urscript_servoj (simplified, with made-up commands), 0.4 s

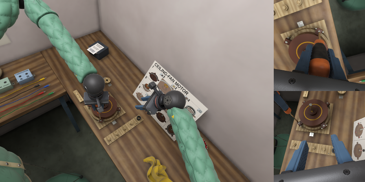R joints 68 35 -76 105 -78 65 -49, 690 49 1103, -22 62 -76, 94 35 1, 46. L joints 97 51 -118 134 -104 71 -35, 520 178 1034, 0 0 -100, -87 50 0, 29. Torso joints 843. Base. Camera 370 -218 1801, 41 40 -82, 79 -60 10
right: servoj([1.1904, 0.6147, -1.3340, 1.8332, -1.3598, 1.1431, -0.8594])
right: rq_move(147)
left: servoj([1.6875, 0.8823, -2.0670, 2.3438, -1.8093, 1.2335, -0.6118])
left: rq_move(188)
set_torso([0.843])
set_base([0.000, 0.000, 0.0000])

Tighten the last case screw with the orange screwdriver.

left: servoj([1.6303, 0.9021, -2.0007, 2.3447, -1.8241, 1.2762, 0.2630])
left: rq_move(211)
set_base([0.000, 0.000, -0.0002])
